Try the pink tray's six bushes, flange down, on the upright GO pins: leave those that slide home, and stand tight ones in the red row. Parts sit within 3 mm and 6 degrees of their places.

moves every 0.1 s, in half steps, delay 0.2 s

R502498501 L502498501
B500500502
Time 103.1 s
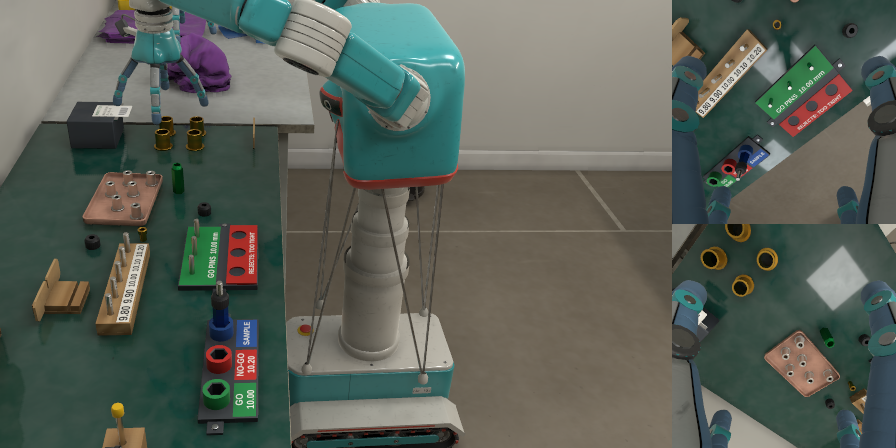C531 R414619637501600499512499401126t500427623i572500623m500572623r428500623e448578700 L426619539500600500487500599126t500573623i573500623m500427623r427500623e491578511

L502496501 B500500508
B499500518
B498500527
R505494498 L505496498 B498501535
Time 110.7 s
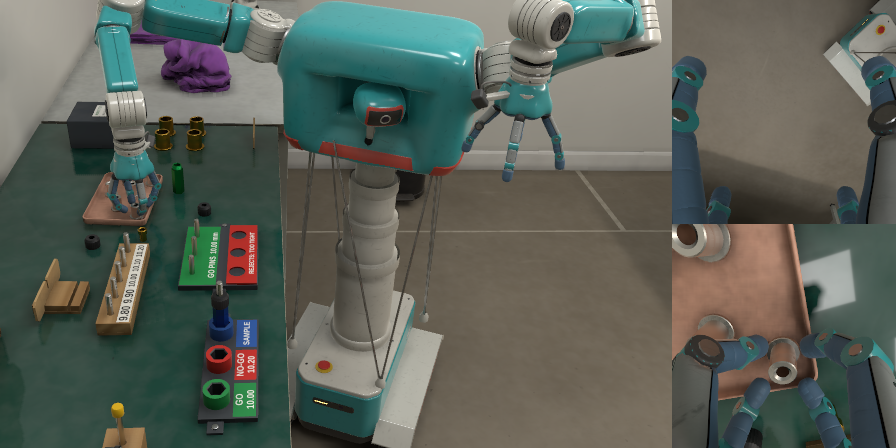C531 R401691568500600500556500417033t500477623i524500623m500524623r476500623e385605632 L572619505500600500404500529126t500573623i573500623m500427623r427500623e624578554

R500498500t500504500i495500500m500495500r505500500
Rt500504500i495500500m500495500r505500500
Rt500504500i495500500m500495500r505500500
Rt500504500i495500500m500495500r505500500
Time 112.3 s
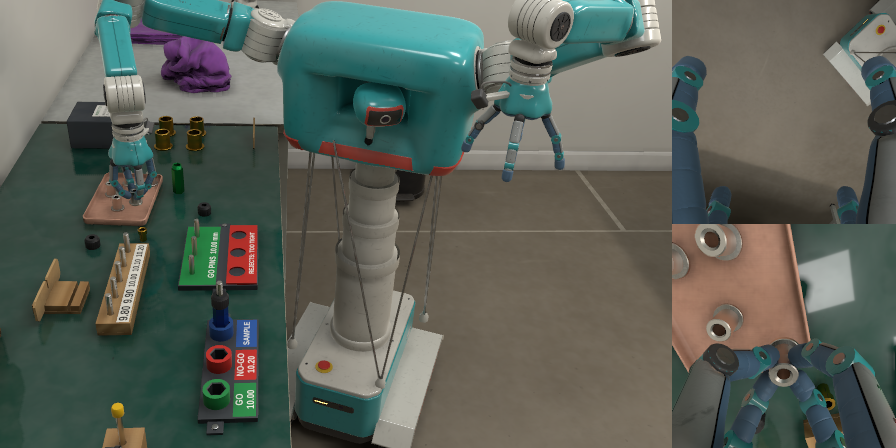C531 R401683568500600500556500417014t500486622i513500623m500513623r486500623e385603634 L572619505500600500404500529126t500573623i573500623m500427623r427500623e624578554

R504466497
R509440491
R524426472500502500500e514470480
R542428449
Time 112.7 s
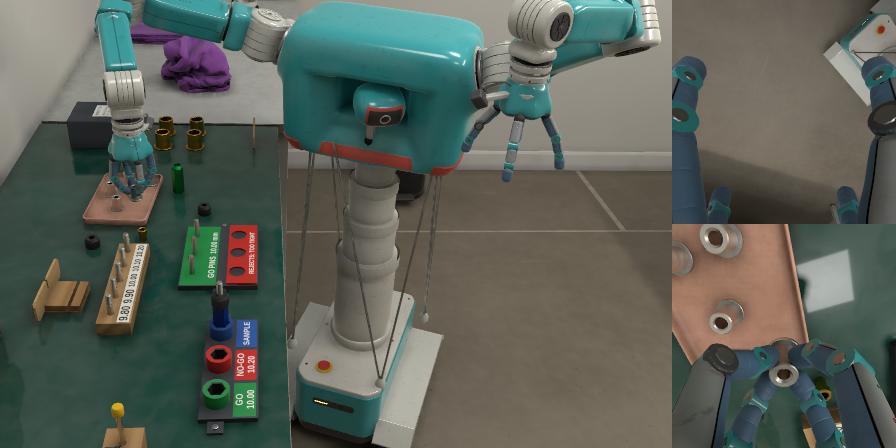C531 R402677567500600500556500417014t500486622i513500622m500513623r486500623e385601635 L572619505500600500404500529126t500573623i573500623m500427623r427500623e624578554

R555446431
R562470421
R566484416
R566492416
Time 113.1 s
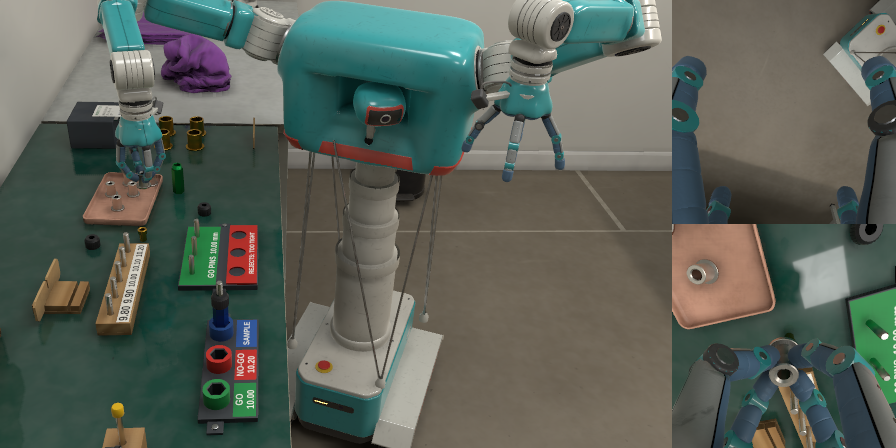C531 R412666553500600500556500417014t500486622i513500622m500513623r486500623e391597621 L572619505500600500404500529126t500573623i573500623m500427623r427500623e624578554

R566496416e555504413
R565498418e562504416
R566496416
R565496420
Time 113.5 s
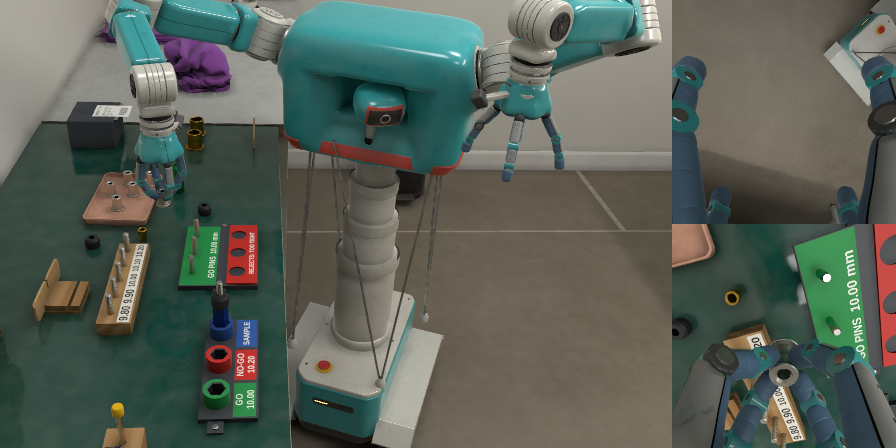C531 R426665535500600500555500417014t500486622i513500622m500513623r486500623e403598602 L572619505500600500404500529126t500573623i573500623m500427623r427500623e624578554

R552496436
R538496454
R520496476
hold
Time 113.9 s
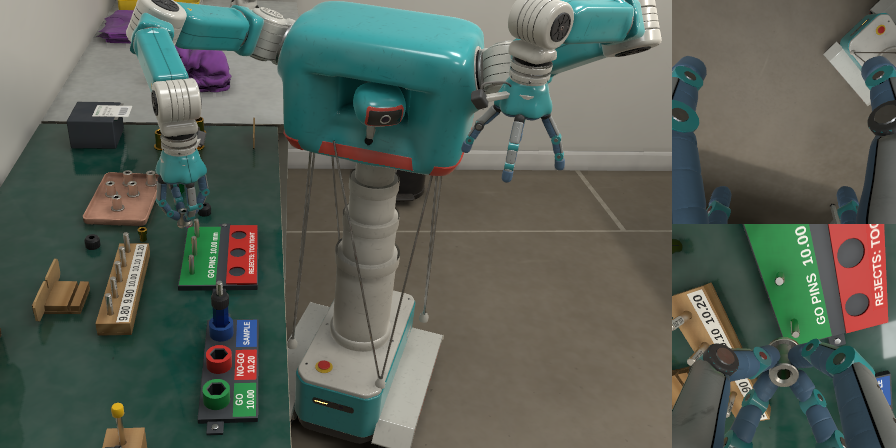C531 R438665520500600500555500417014t500486622i513500622m500513623r486500623e416602589 L572619505500600500404500529126t500573623i573500623m500427623r427500623e624578554

hold
hold
hold
R499512502
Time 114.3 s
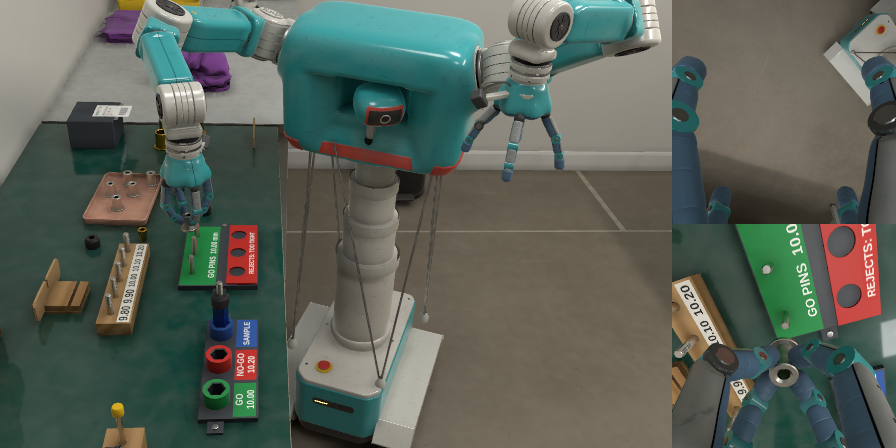C531 R438665519500600500555500417014t500486622i513500622m500513623r486500623e417602588 L572619505500600500404500529126t500573623i573500623m500427623r427500623e624578554

R500528500
R502542501
R502544501
R501540503e501518494
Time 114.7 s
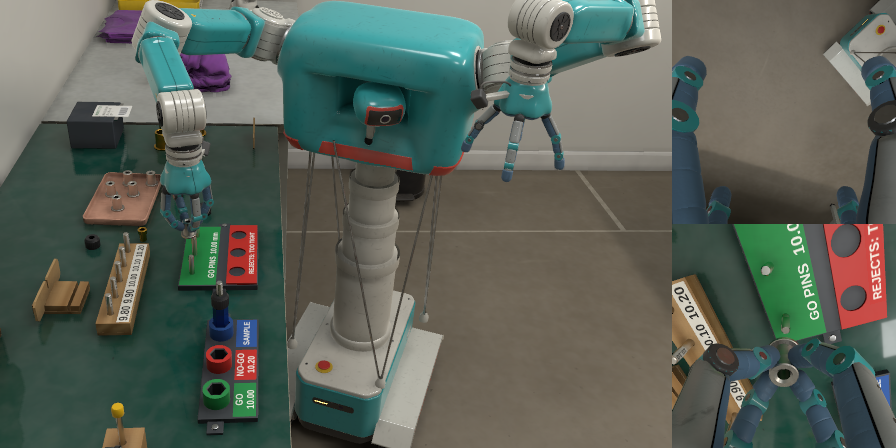C531 R438671519500600500555500417014t500486622i513500622m500513623r486500623e417605587 L572619505500600500404500529126t500573623i573500623m500427623r427500623e624578554

R501530503e502510496
R501520503
R500514500
R500512500
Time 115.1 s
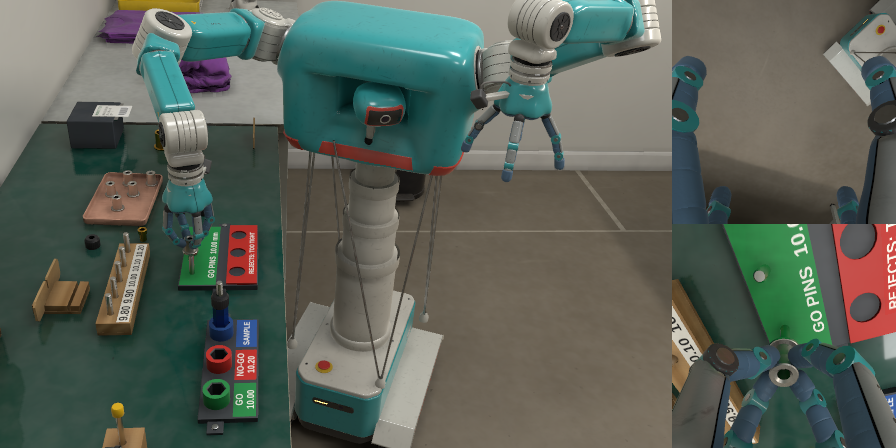C531 R439679519500600500556500417014t500486622i513500622m500513623r486500623e417608586 L572619505500600500404500529126t500573623i573500623m500427623r427500623e624578554

R501508503
R501502503
hold
hold
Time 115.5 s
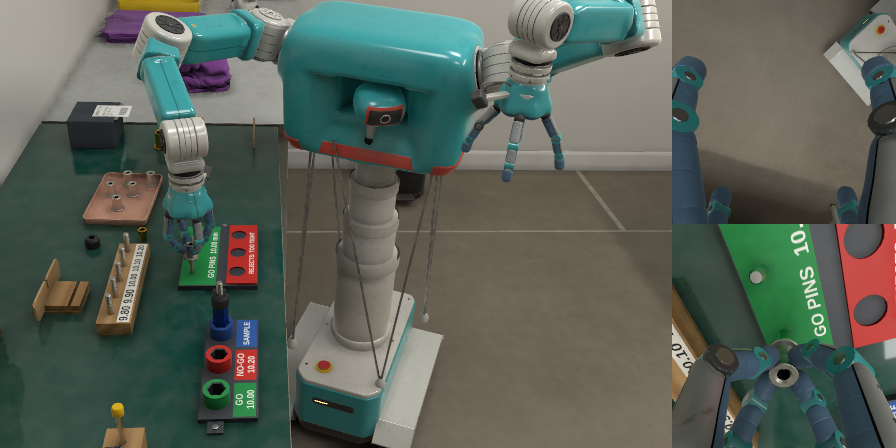C531 R439681519500600500555500417014t500486622i513500622m500513622r486500623e417609586 L572619505500600500404500529126t500573623i573500623m500427623r427500623e624578554

R501484503
R509470504
R532466507
R558476508
